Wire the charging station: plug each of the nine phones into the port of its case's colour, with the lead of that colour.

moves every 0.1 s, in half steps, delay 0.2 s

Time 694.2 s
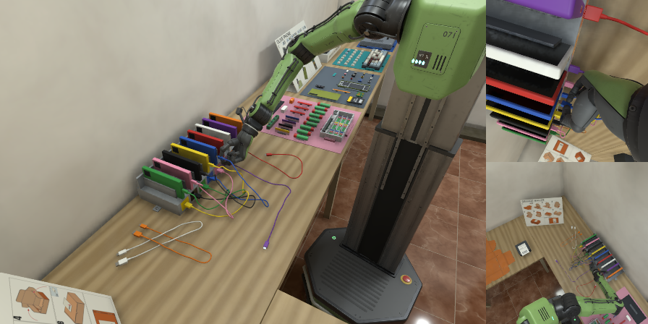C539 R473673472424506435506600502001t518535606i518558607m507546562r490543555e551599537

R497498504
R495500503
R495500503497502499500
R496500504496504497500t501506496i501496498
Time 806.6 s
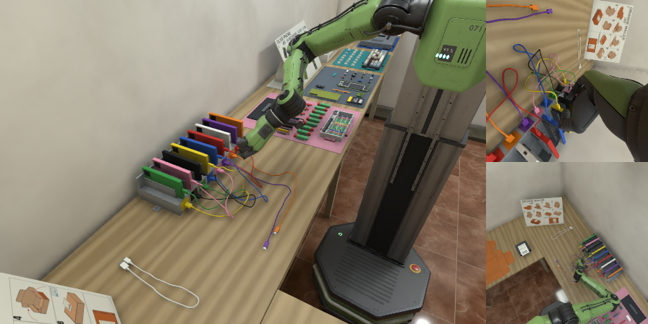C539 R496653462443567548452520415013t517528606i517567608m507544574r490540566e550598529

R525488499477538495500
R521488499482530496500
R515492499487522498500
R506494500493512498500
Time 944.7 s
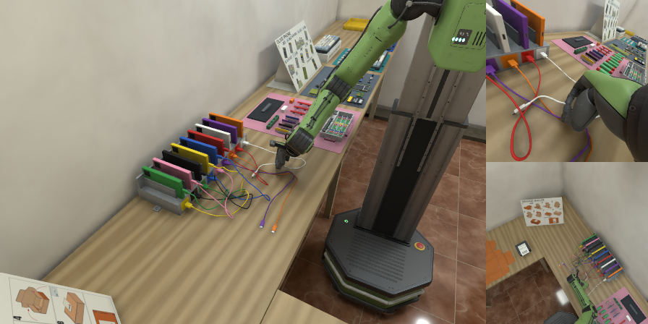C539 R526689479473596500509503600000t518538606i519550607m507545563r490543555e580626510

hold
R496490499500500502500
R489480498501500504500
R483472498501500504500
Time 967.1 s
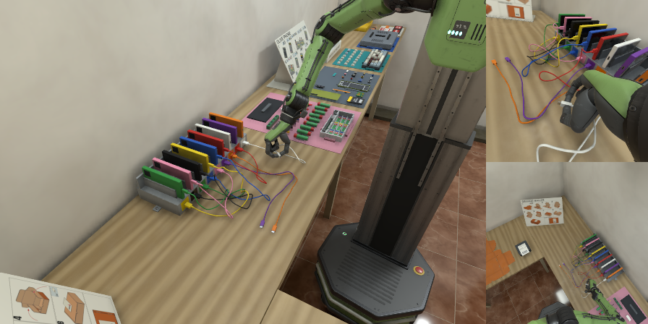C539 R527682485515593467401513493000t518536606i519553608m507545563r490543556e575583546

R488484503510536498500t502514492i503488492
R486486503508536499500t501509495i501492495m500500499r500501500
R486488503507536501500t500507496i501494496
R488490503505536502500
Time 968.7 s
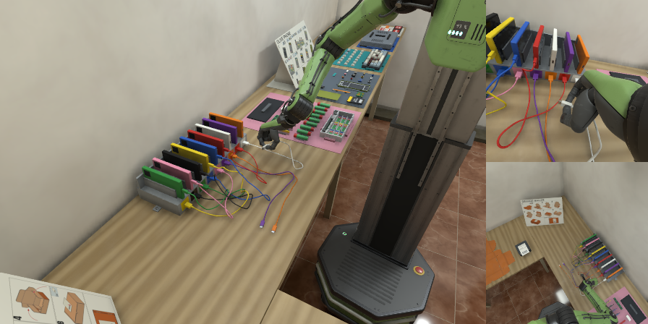C539 R514675488480596479443506582000t518536606i519554608m507545562r490544556e576597534

R486498502502536506500
R483496501502536506500
R484498498502538506500
R485498500502538506500
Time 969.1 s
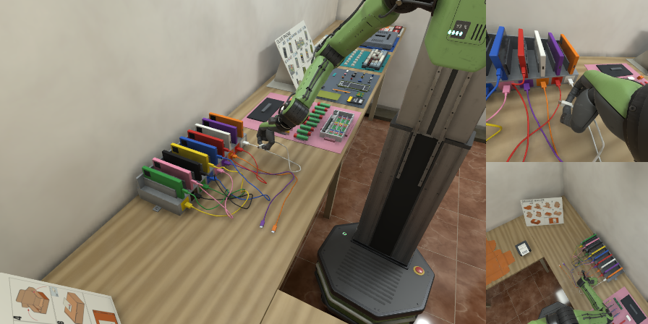C539 R511675489472595486466504594000t518536606i519554608m507545562r490544556e575603527

R483498501502536506500
R481498501502536506500
R480498499502536506500
R478498500504536505500
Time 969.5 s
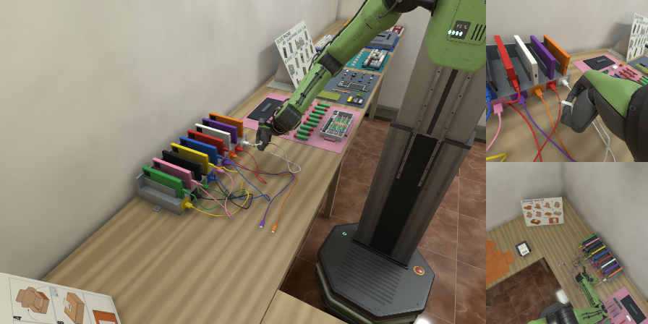C539 R507674489465594496496502600000t518536606i519554608m507545562r490544556e572607519

R478500500504536505500
R476500499504536505500
R476500499504538505500
R474500500506538504500
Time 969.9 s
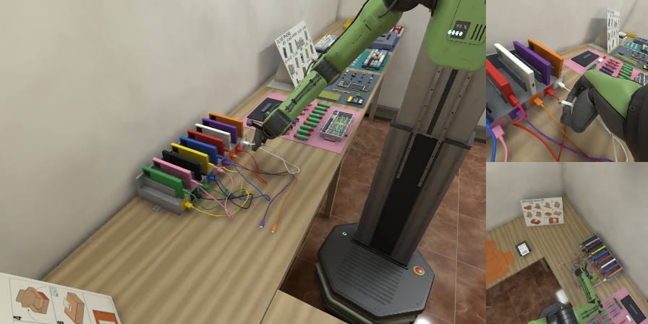C539 R502674490463593507518500598000t518536606i519554608m507545562r490544556e567610509

R473502502505536502500
R470504506505534502500
R470504506505530502500
R473504507503526501500
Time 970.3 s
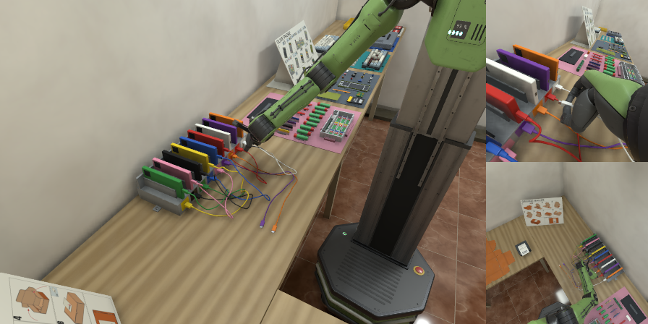C539 R497675491464591520543497590000t518536606i519554608m507545562r490544556e560610497

R479502507503520501500
R489500505
hold
hold
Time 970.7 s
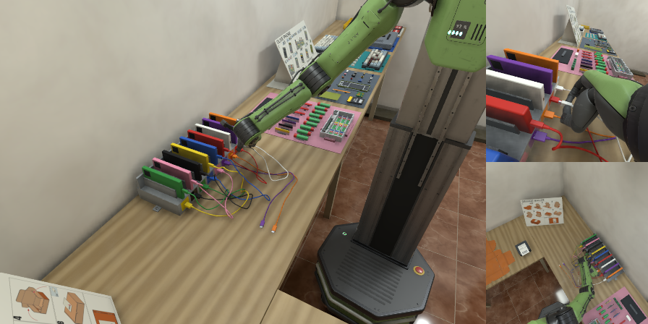C539 R492676492467591526556496583000t518536606i519554608m507545562r490544556e554607489

hold
hold
hold
R489502505499500498500
R480502508498502496500
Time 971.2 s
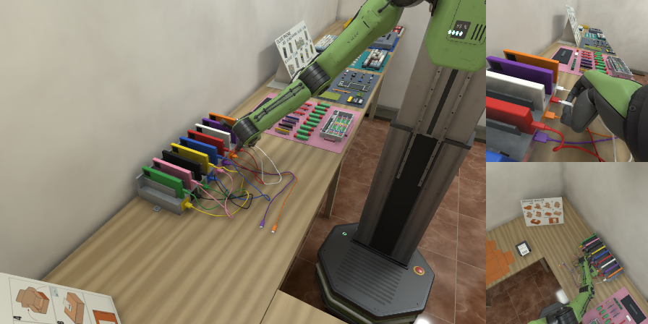C539 R492676492467591526556496583000t518536606i519554608m507545562r490544556e554607489

R476502510498502496500
R479502511498502496500
R484500509
R488498507
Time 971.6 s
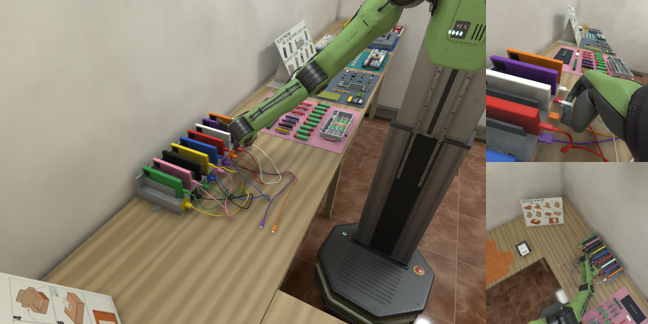C539 R489676494469592525556496582000t518536606i519554608m507545562r490544556e550605486

hold
R496500502
R499500498500500500500
R500500500
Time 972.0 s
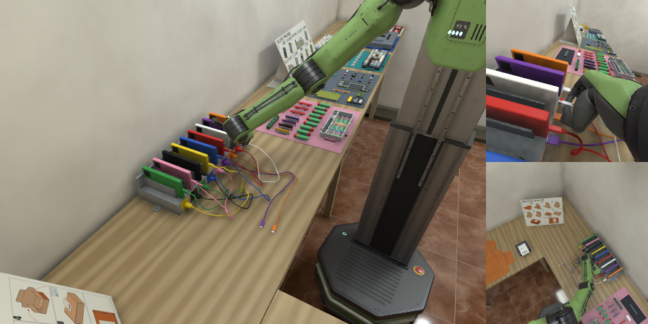C539 R487676495470592525557496582000t518536606i519554608m507545562r490544556e549604485

R500500500
hold
hold
hold
R496500500
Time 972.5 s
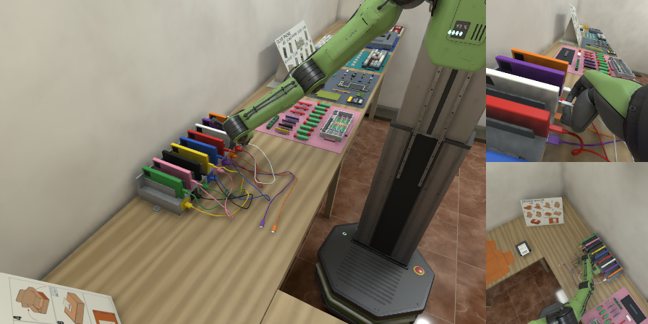C539 R486676495470592525557496582000t518536606i519554608m507545562r490544556e549604485

hold
R496498502500500500500
R496498502500502500500
R494498502
R494500502500502500500
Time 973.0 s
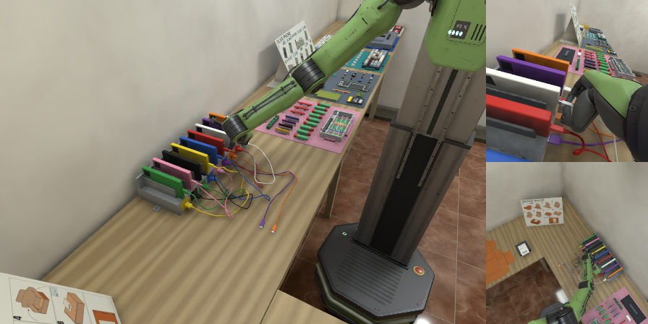C539 R486676496470592525557496582000t517536606i519554608m507545562r490544556e548603484

R496500502500502500500t502508496i502493496m500500501
Rt502510495i502491495
Rt503511494i502490494
Rt502512493i501488493
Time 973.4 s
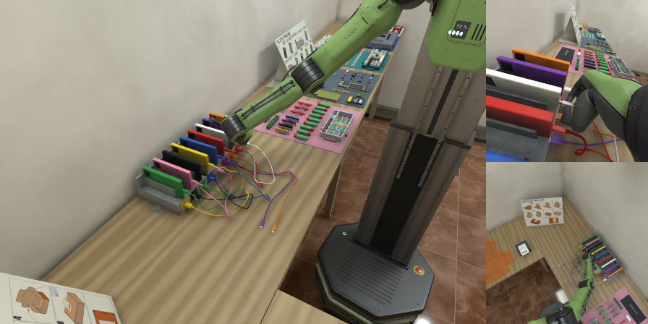C539 R485676496471592525558497581000t517536606i520554608m507545562r490544556e547602483

Rt503514492i502487492
Rt503515491i503485490
hold
hold
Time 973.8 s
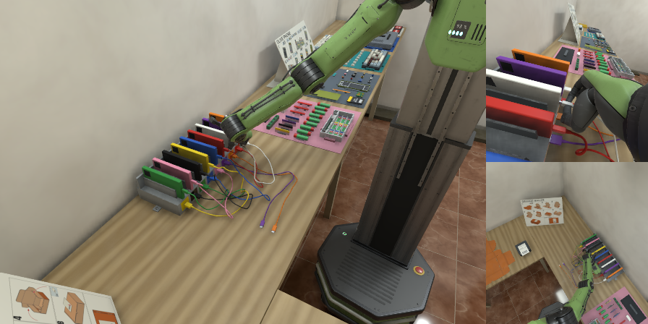C539 R485676496471592525558497581000t517536606i519554608m507545563r490544556e547602483

R496498500498504496500
R494498500497508493500
R493498499497510493500
R493496499497510493500
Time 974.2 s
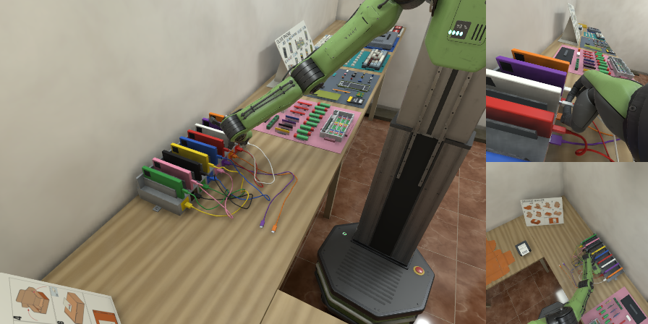C539 R485676496473593525560496580000t517536606i519554608m507545563r490544556e545601481

R494498500498508501500
R494500502501504508500
R495500504503498514500
R497500503503492512500
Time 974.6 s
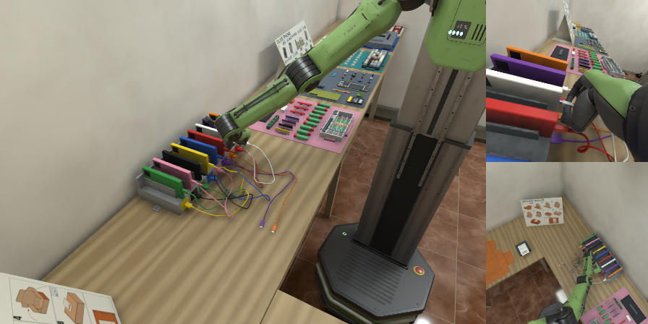C539 R485676495476594525564496576000t517537606i519554608m507545563r490544556e543598478

R497500503500488506500
R497500503500488500500
R495498504500494496500
R494496502500500494500
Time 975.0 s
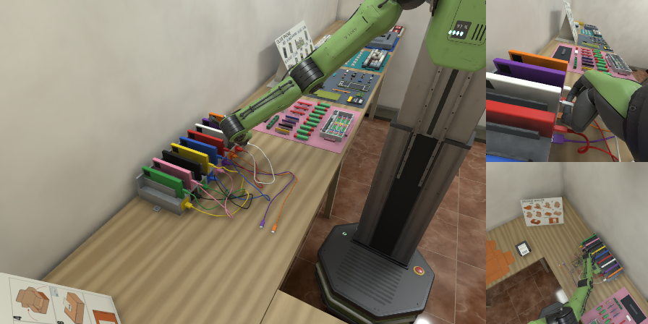C539 R485676496469592525560498580000t517537606i519554608m507545563r490544556e547602483

R494498500500502494500
hold
R496498502
R496498502
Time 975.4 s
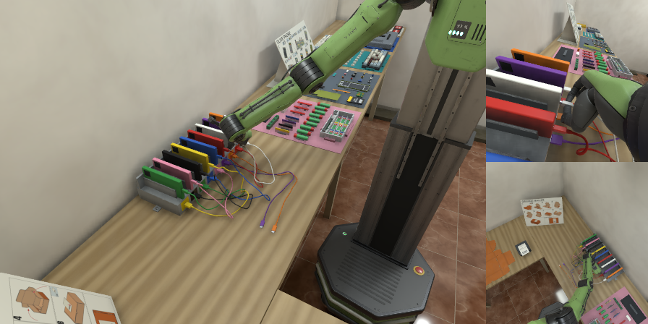C539 R485676496472593525559496580000t517537606i519554608m507545563r490544556e546601482

hold
hold
R497500499501498502500
R501500497500498504500
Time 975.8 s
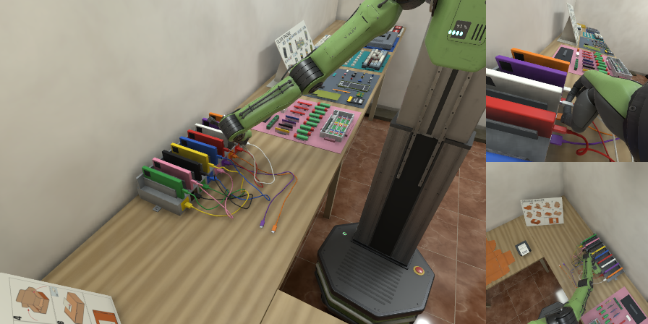C539 R485676496473593525559496580000t517537606i519554608m507545563r490544556e546601482

R503500497502496504500
R506500498501496502500
R507500497t503511494i502489492m500500499
R506500498t502506497i501493495
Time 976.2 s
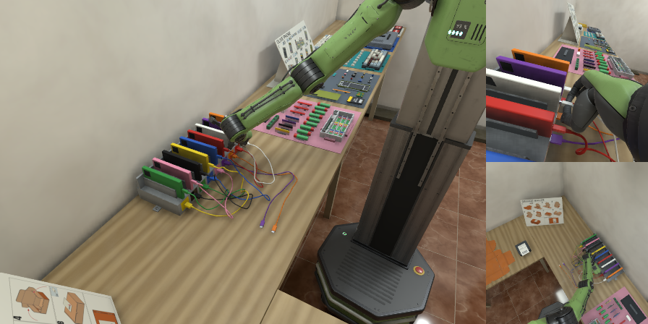C539 R485676496470592525558497582000t518536606i519554608m507545563r490544556e548603484

hold
R501502502
R499502503
R497500503
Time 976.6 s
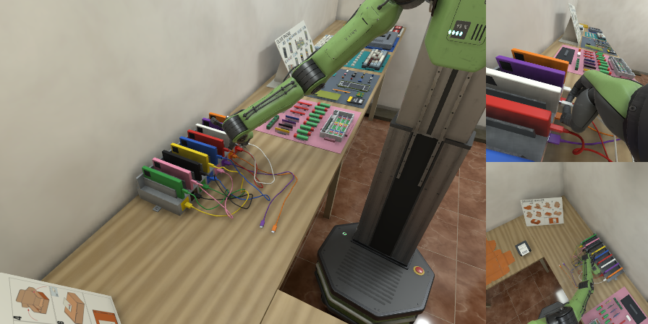C539 R486676495470592525557497582000t518536606i519554608m507545562r490544556e548603485

R494498502
R494500502
R494500502500502500500
R496500502500504500500
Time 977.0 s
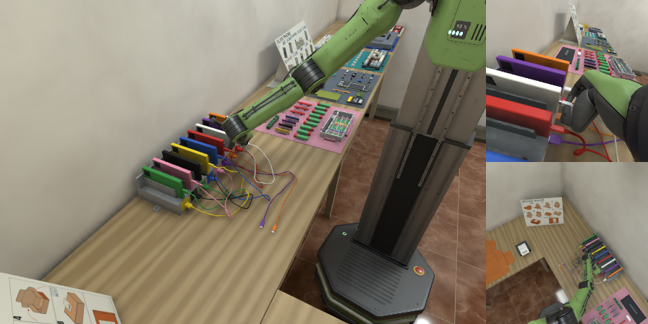C539 R486676496470592524557497582000t518536606i519554608m507545562r490544556e548603484

Rt502508496i502492495m500500501
Rt502510495i502490494
Rt502512494i502489493
Rt502513494i501487492
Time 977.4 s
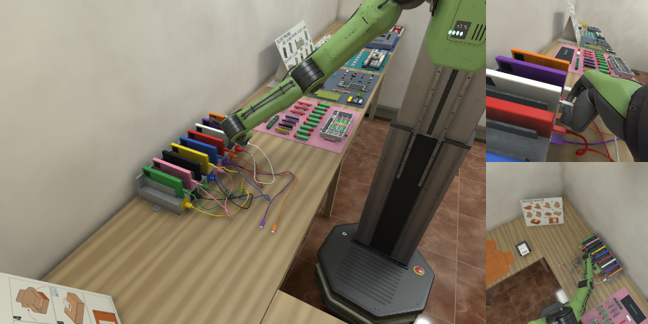C539 R485676496470592525559497581000t518536606i520554608m507545562r490544556e547602483

Rt503515492i502486490
hold
R496500502
hold
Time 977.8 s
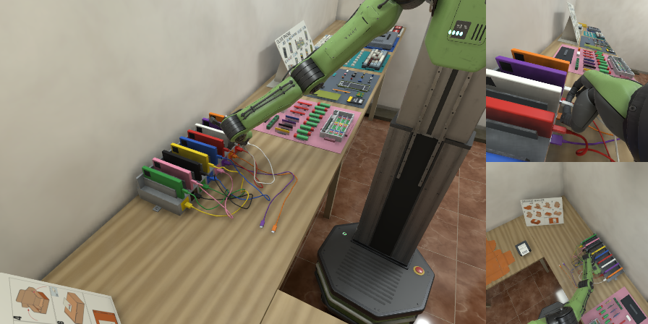C539 R485676496470592525559497581000t518536606i519554608m507545563r490544556e547602483

hold
R496500502498502496500
R494500502498506494500
R494498502497508493500
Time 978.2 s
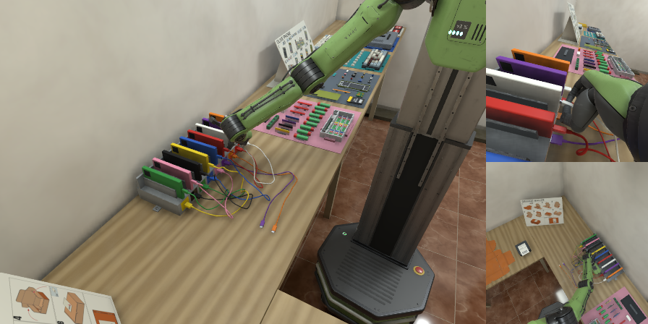C539 R485676496470592525559497581000t518536606i519553608m507545563r490544556e546602483

R494498502497506493500
R495500504499506498500
R495500504500504506500
R495500504501498508500
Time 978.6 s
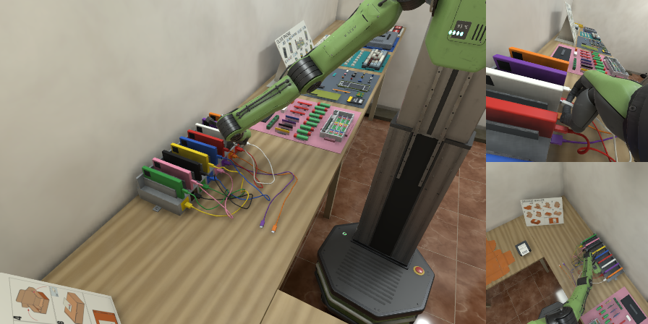C539 R485676496476594525562496578000t518536606i519554608m507545563r490544556e543599478

R496502506500494506500
hold
R495500504501498502500
hold
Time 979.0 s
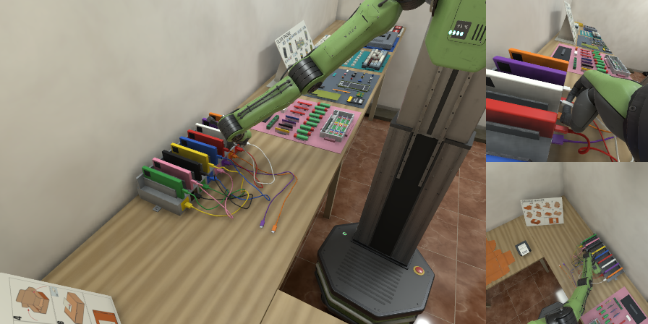C539 R485676496471593525561497579000t518536606i519554608m507545563r490544556e545601481

hold
hold
R495500504500498500500
R497500503500496500500
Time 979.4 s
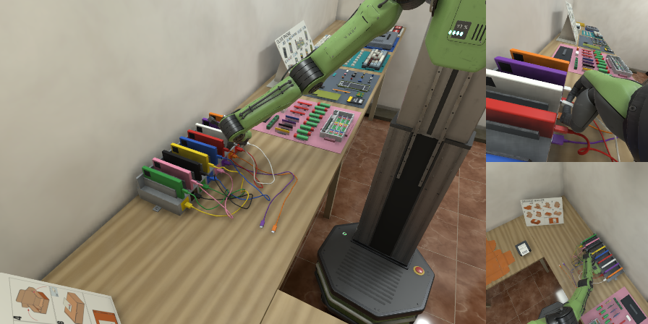C539 R485676496471592525561497580000t518536606i519554608m507545563r490544556e546601482

R499500503500494500500
R499500503500492500500
R500500500499490498500
R500500500499490498500
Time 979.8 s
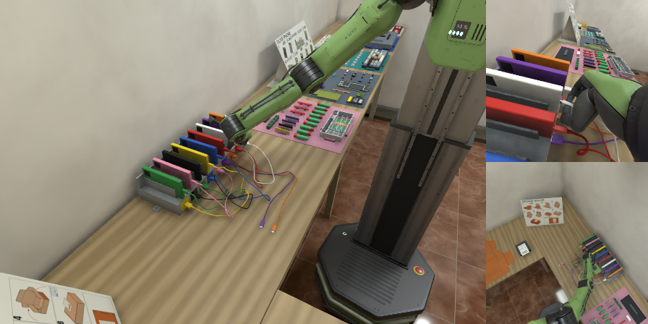C539 R485676496470592524558497581000t518536606i519554608m507545563r490544556e547602484

R498500501499492498500
R498500501499494498500t501511494i502489494m500500499
Rt501509495i502491495
R496500502t501511495i502490494
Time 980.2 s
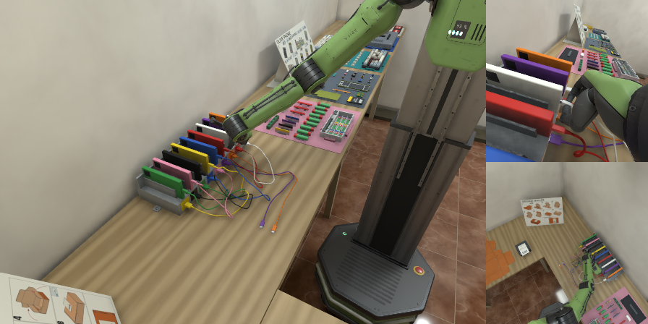C539 R485676496470593522553497585000t519536606i519553608m507545563r490544556e549603486

Rt501512493i502488492
Rt502514492i502487491m500500501
Rt502515491i503486490
hold
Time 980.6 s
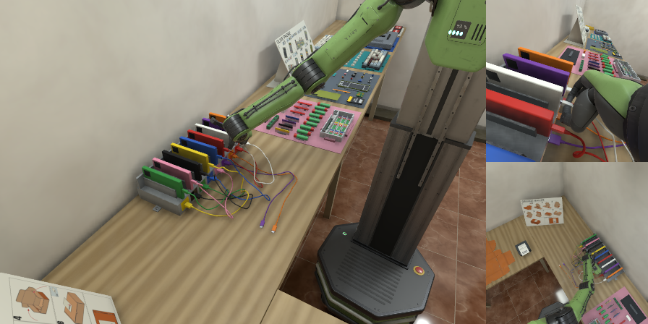C539 R485676496470593522552496585000t518536606i519554608m507545562r490544556e549603486

hold
R496500500499498498500
R496500500499496498500
R496500500499496498500
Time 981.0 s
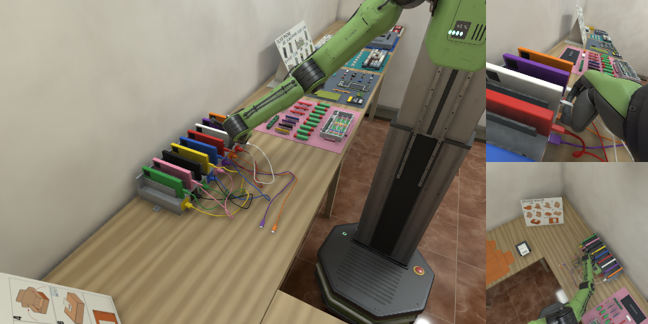C539 R485676496470593522551496586000t518536606i519554608m507545563r490544556e549603486

R494500500499498498500
R494500500500502500500
R494500500499504503500
R492500501
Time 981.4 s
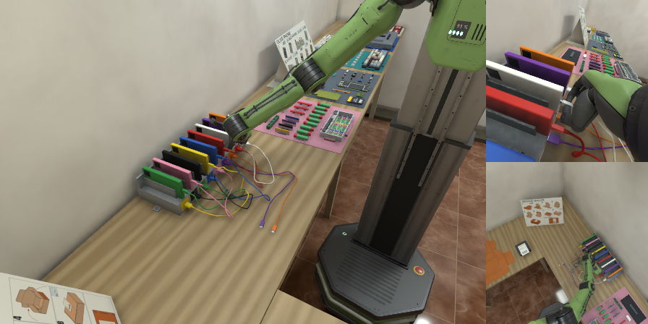C539 R485676496471593522551496586000t518536606i519554608m507545563r490544556e548603486

hold
hold
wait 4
R493498503500498496500
R493496503499498492500
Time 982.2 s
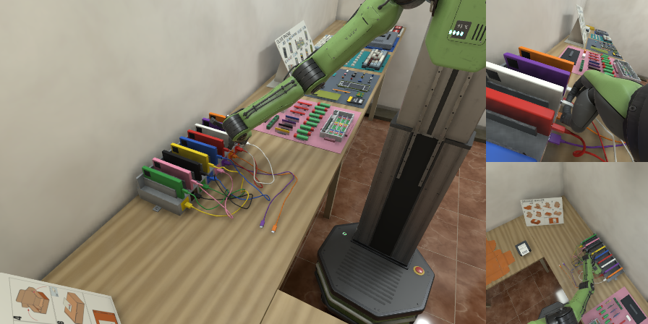C539 R485676496470593522551497586000t518536606i519554608m507545563r490544556e548603486

R493496503498498490500
R493496503498498490500
hold
R491498504
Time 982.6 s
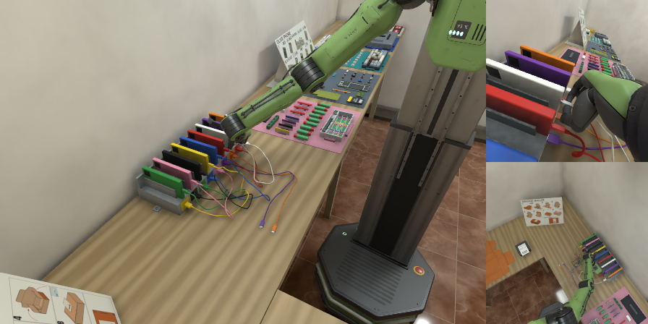C539 R485676496476595521550493587000t518536606i519554608m507545563r490544556e547602484

hold
R491498504499500503500
R491498504
R489498505
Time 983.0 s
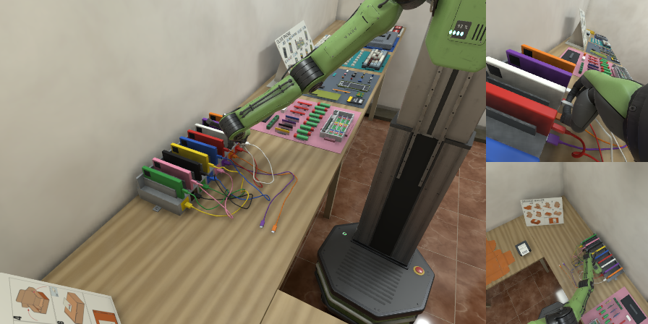C539 R485676496477595521549493587000t518536606i519554608m507545563r490544556e546601484

hold
hold
hold
hold
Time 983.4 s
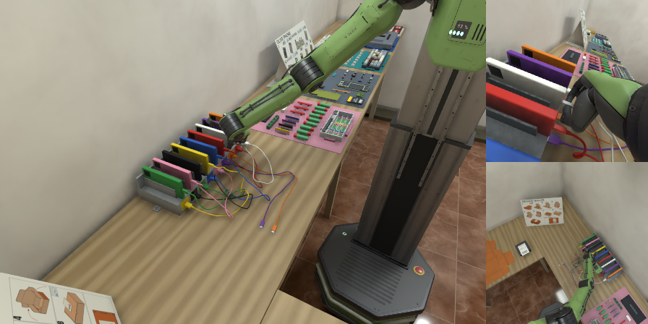C539 R484676496476595521549494587000t518536606i519554608m507545563r490544556e546601484

hold
R494498502t501508496i501492496
R498498501500502500500t501500500i500499500
Rt500498500i500501500
R498500501t500497500i500503500
R500498500500500500500t500496500i500504499
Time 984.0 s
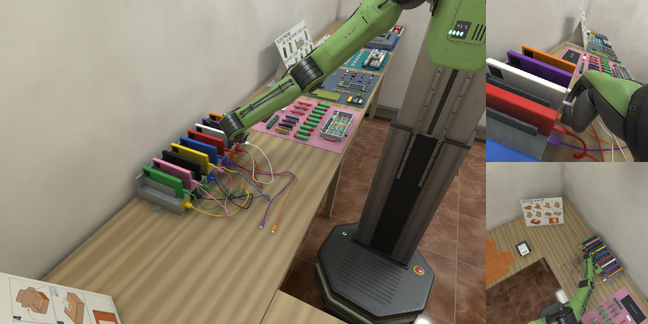C539 R484676497476595521550493586000t517535607i519555609m507545563r490544556e546601484

R502496499
R504490498502500499500t500499500i499504500m500499503r500499503
R504486500504500498500t500501500m500499504r500498504
R506480500504500500500i500502500
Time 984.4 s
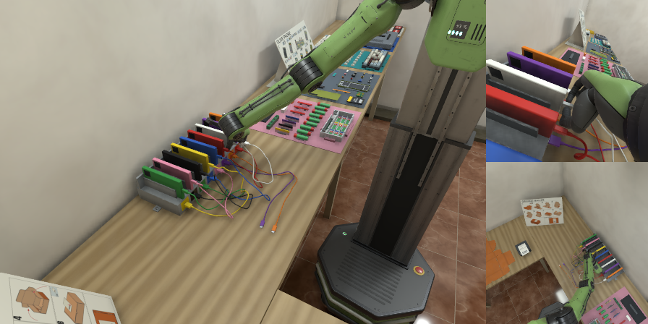C539 R484675497476595521550493586005t517531606i519558608m507545563r490544556e546601484

R510476498506500500500i500501500m500499505r500499504
R518472492506498500500m500499505r500499505
R530470488509498501500m499500505r500499505
R544470482508496503500m499500504
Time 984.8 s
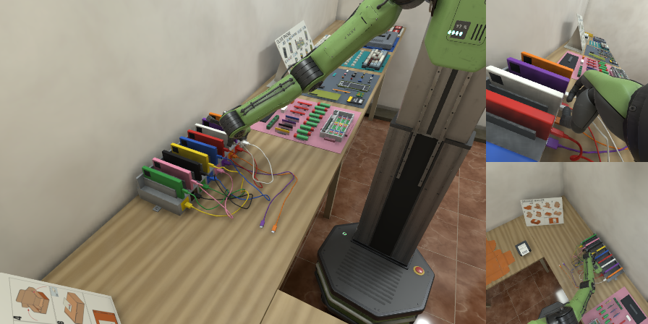C539 R486671496476594525550490586004t517533606i518561608m507543569r490541561e548603488

R554474478507494506500r500499502
R540484486
Rr500500501
hold
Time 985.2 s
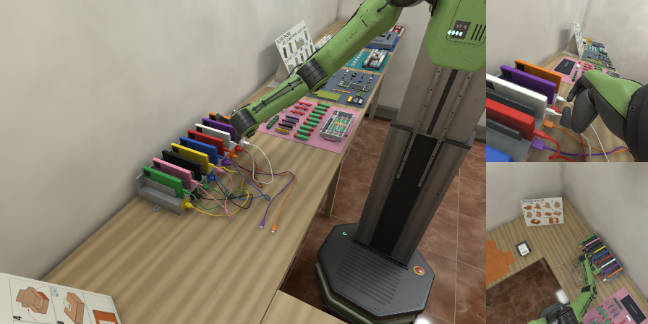C539 R495665493473592528547487587004t517533606i518561608m506543573r490540565e555607495

hold
R499500498
R502498499
hold
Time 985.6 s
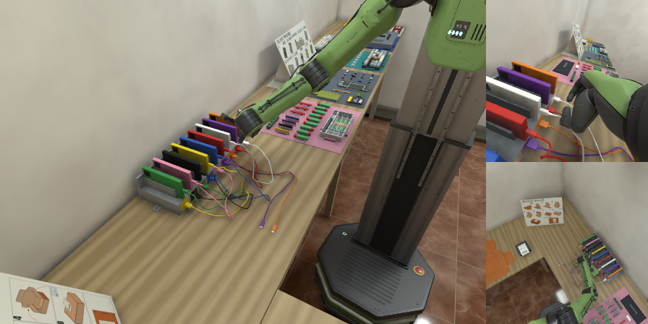C539 R495665493473592529547487587004t517533606i518561608m506543574r490540566e555607495

hold
hold
hold
hold
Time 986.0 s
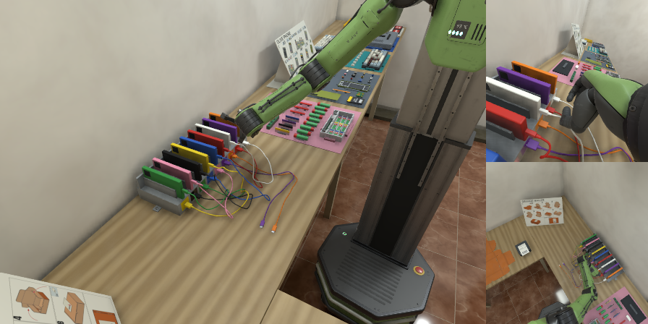C539 R495665493473592529547487587004t517533606i518561608m506543574r490540566e555607495

hold
R502500499497490503500t500497500i499503500
R503502497495478504500t500495500i499505500
R511502495493466503500
R515500494493458503500
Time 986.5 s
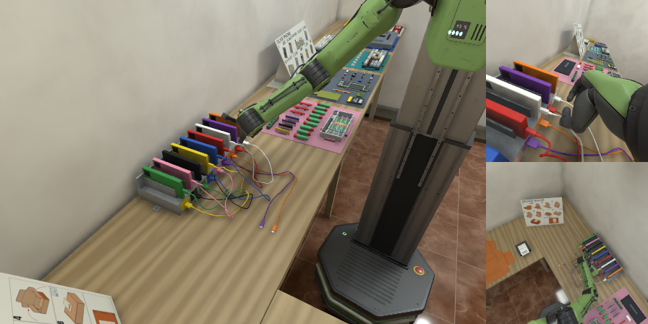C539 R495665492469592525541489591008t517530606i518564608m506543574r490540566e557607498

R520500490492452501500
R521502487492448497500
R521502487492448497500
R521502487492446497500
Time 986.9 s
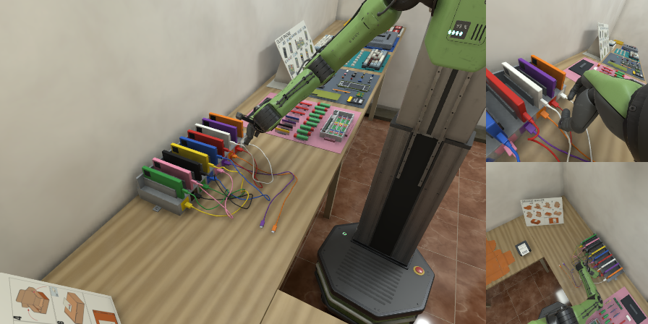C539 R499665490464593508509495599012t517528606i517566608m506543574r490540566e564607511

R519502488495446498500
R517502489495446498500
R517502489495448498500
R517502489497448497500
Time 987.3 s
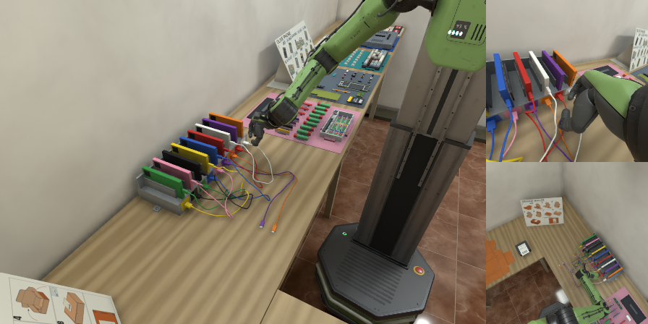C539 R502665487466594491471499596012t517528606i517566608m506543574r490540566e568602524

R515502489497454497500
R514502492497460497500
R512502493498468496500
R510500494499476498500
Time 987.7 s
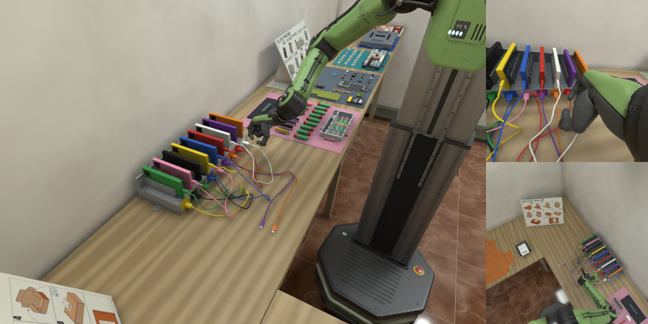C539 R506666484473594478441502581012t517528606i517566608m506543574r490540566e569594534

R507500495499486498500
hold
hold
hold
